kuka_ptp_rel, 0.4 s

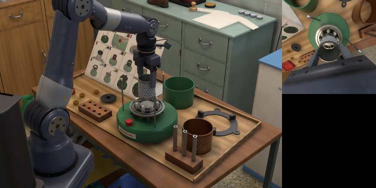R joints 27 28 84 0 68 7, 455 -201 219, 0 0 -100, -57 -82 0, 66. Torso joints 505. Base. Camera -803 -616 946, 81 28 -51, 32 -95 -2

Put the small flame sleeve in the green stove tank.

PTP_REL {A1 -0.04, A2 0.20, A3 0.07, A4 0.00, A5 -0.26, A6 0.04}
GRIP(56.0)
